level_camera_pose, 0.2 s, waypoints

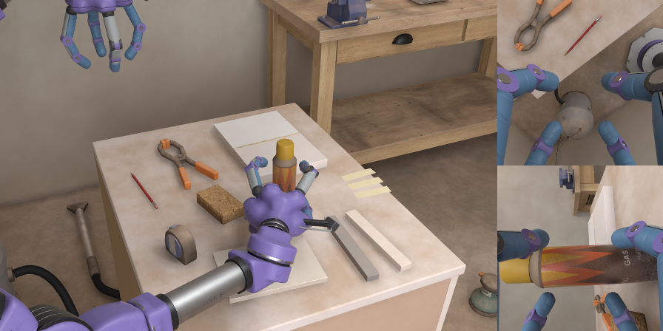R 65 709 1030, 14 8 99, -71 70 4, 103, tips 0 -61 179, 62 0 179, 0 62 179, -62 0 179. L -310 468 1172, 0 100 0, 48 0 -88, 75, tips 0 47 179, 47 0 179, 0 -47 179, -47 0 179. Camera 1637, -1 54 84, 100 1 0
R516677508514508599429570504103t500500500i500500500m500500500r500500500 L423617543500600500548500412075t500500500i500500500m500500500r500500500

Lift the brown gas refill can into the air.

R517677510515509599429570504095t500505500i495500500m500495500r505500500
